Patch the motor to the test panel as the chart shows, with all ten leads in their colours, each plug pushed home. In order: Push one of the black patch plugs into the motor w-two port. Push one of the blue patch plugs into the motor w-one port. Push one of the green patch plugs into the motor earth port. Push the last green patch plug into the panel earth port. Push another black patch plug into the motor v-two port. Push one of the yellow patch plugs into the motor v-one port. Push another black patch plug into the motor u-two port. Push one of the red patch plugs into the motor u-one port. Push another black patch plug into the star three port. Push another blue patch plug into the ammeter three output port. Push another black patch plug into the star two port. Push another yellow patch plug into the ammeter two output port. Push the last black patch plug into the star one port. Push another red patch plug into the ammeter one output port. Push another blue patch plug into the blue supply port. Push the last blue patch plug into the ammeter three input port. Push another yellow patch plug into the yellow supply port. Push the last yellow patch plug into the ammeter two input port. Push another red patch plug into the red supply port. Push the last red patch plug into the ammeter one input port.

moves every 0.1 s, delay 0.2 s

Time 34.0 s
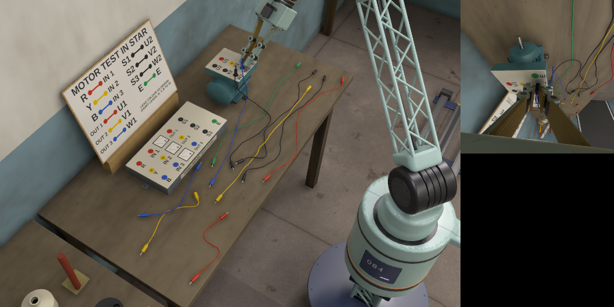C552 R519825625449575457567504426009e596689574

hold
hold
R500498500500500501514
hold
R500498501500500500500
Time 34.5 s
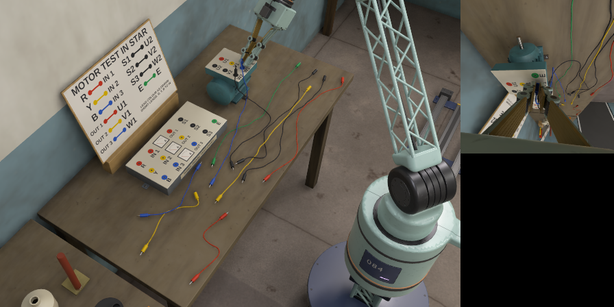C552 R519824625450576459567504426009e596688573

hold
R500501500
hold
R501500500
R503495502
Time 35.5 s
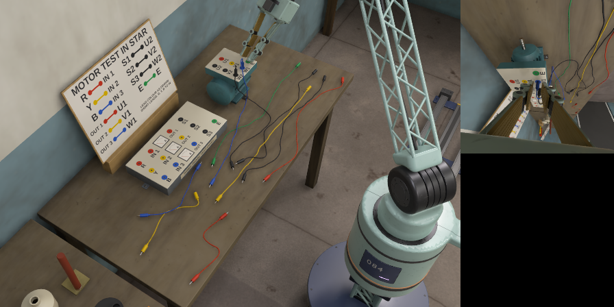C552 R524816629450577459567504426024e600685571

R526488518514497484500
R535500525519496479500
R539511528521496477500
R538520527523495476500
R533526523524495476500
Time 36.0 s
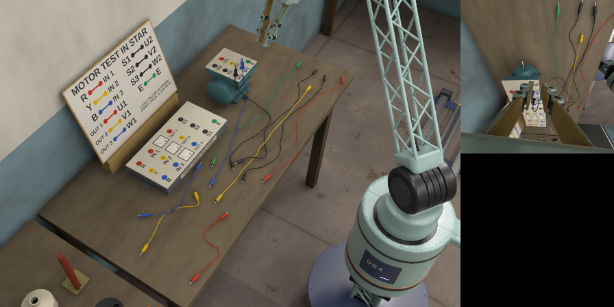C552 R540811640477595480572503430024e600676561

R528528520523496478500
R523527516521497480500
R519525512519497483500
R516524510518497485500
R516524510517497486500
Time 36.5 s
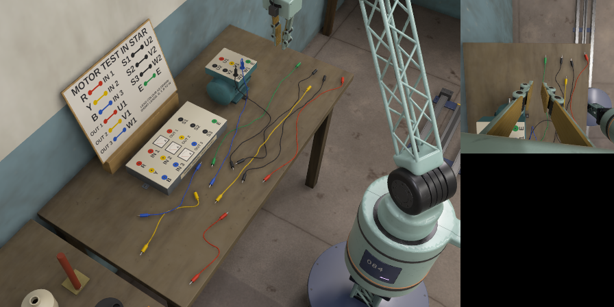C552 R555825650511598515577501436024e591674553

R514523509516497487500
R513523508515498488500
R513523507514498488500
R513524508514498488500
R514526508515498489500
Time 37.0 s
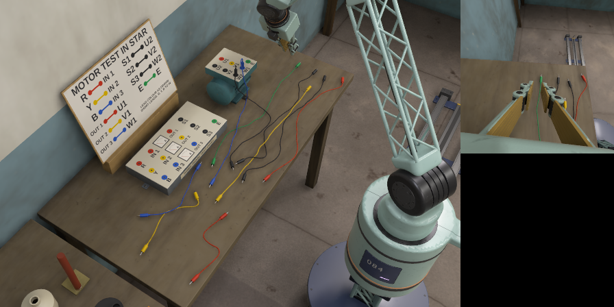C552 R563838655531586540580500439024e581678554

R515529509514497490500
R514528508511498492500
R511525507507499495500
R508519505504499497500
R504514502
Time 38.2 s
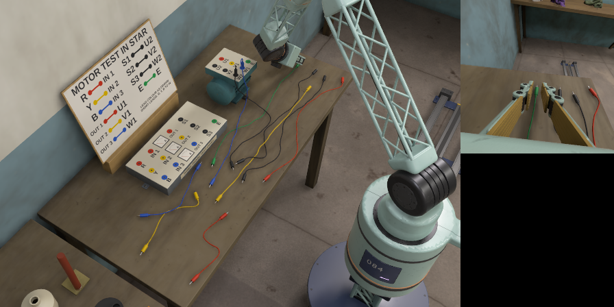C552 R572855660541569559582500442024e570693564

R500516500
R500512500
R500508500
R500505500500500500476
hold
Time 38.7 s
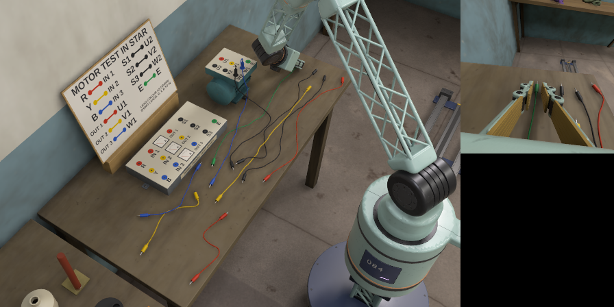C552 R572861660542569558581500441024e567698568

hold
hold
hold
hold
hold
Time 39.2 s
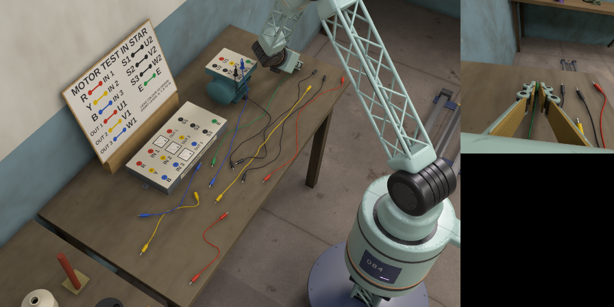C552 R572862660542569558581500441010e567698568

R500494500
R499486499499500500500
R493474495496499502500
R487465491493499504500
R482460487490498507500
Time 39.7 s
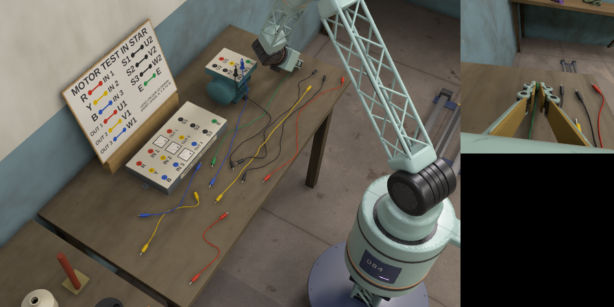C552 R571858660542570558581500441009e569693564

R478463485488498509500
R478466485486497509500
R479470488485497509500
R481474490486497509500
R482476491486497510500
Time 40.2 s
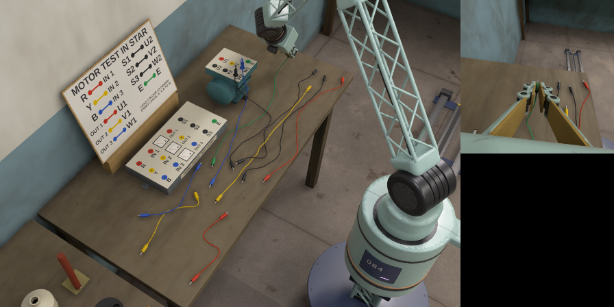C552 R561838653530584545584499445009e581676551

R482475490485497510500
R481473490484497510500
R479472490483496510500
R479472490482496510500
R474468487478496512500
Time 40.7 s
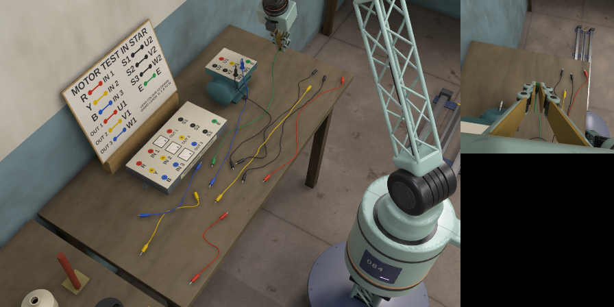C552 R551824647514597522587499450009e590671548

R467463484473495514500
R462463482470494515500
R459468482468494515500
R464479485469494514500
R470492489470494513500
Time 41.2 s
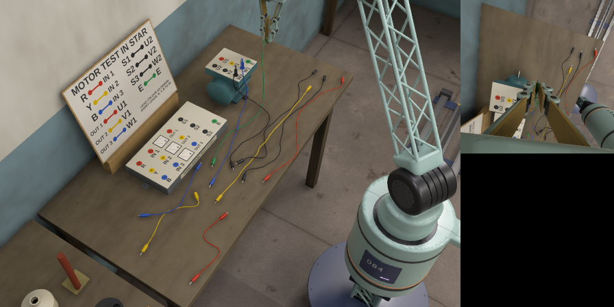C552 R535805639492598481591499459009e591679561

R479510494473496512500
R488529498476497510500
R494538500482498507500
R498537502489499504500
R500527500495499502500
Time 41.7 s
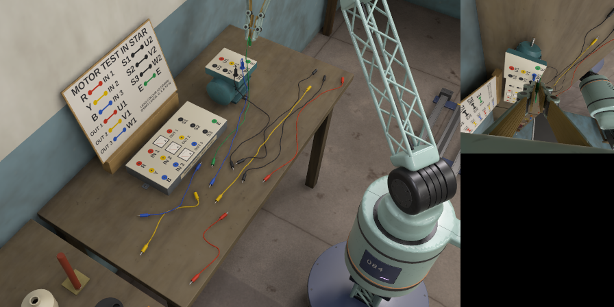C552 R523808635480577440595500468009e585707586

R500516500499500501500
R500508499
hold
R500501500
hold
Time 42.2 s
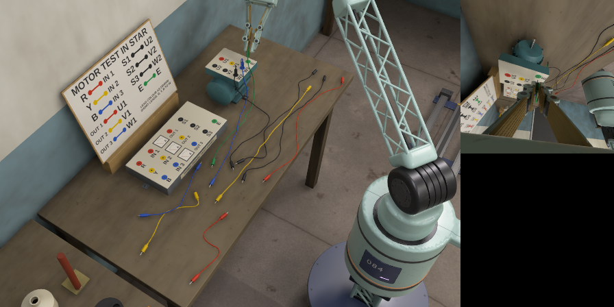C552 R522818635478571433595500469009e584714591

hold
hold
R501503501500500501500
R501507501500500502500
R501509501
R500508500
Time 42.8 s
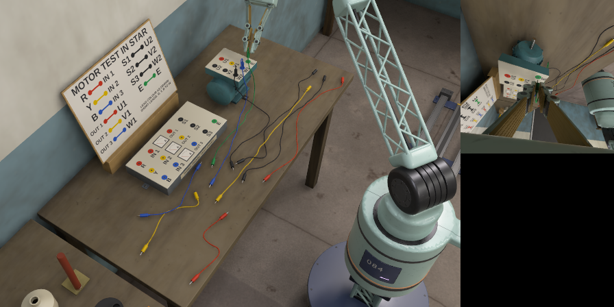C552 R522819635478572434595501469009e585714591

R500507500501500500500
R500508500
R500510500
R500512500
R500514500
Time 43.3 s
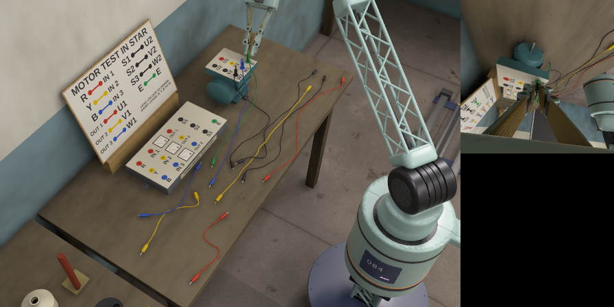C552 R523823635477571434595502469009e585715592

R500516500
hold
hold
R500507499
R500501499
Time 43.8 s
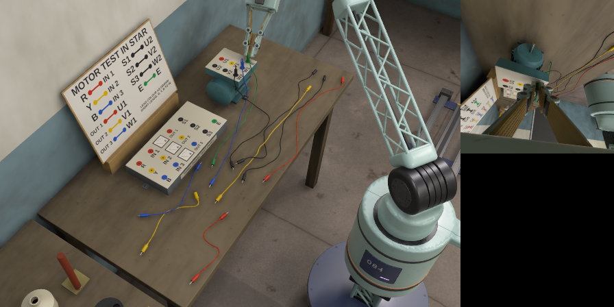C552 R523824636476570432595502469009e585717593

R500500499
R500500500
hold
hold
R500504500
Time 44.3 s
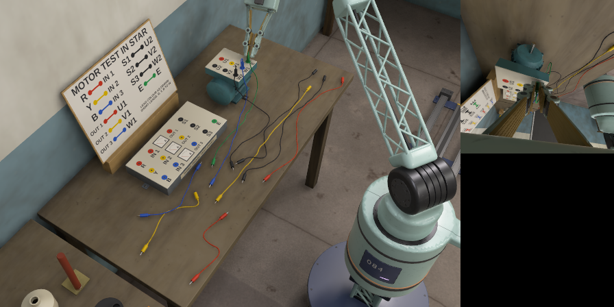C552 R523824635477572434595502469009e585715592

R500509500
R500512500
R500515500
R500516500
hold
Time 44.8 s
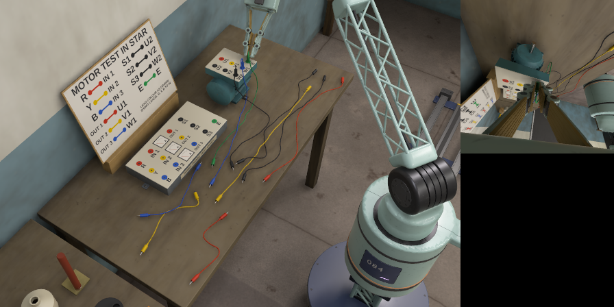C552 R523824636477570433595502469009e585717593

hold
hold
R500509499
R500504499
R500501499
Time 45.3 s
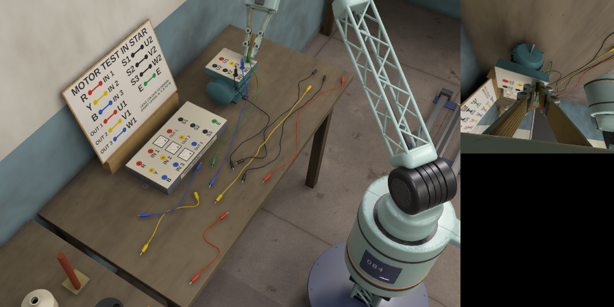C552 R523824636476570433595502469009e585717593

R500498500
R500498500
hold
hold
R500500500500500500500
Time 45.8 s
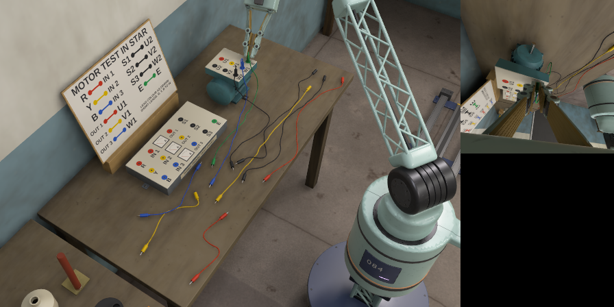C552 R522824635477572435595502469009e585715592

hold
hold
hold
R500500500500500500515
hold
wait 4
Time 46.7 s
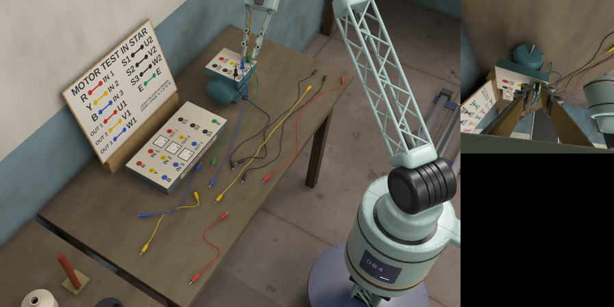C552 R522824635477572435595502469024e585715592

R501498502
R502493506499500500500
R504486511
R506480516
R506475514501502500500
R502477502502505500500
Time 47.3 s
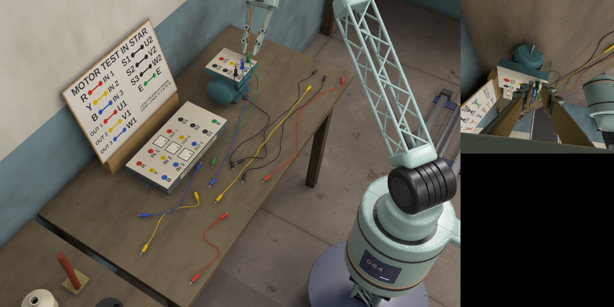C552 R524820639478572434595502469024e586716593

R498481487503508499500
R494489476505512498500
R493494470507515497500
R494495469508517495500
R495495471509519494500
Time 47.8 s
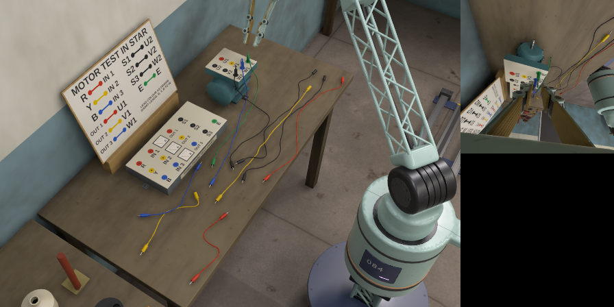C552 R523810634470576442589502455024e591697580

R495496471509521493500
R495495470509522491500
R494496471509524490500
R494496471509524489500
R494497471507524488500
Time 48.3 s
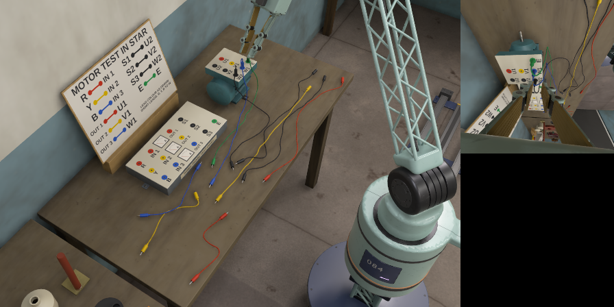C552 R520809618462587468565501424024e596671552

R493498472506523488500
R493499475505521488500
R492500477503520489500
R492502478502520490500
R493504478501519490500
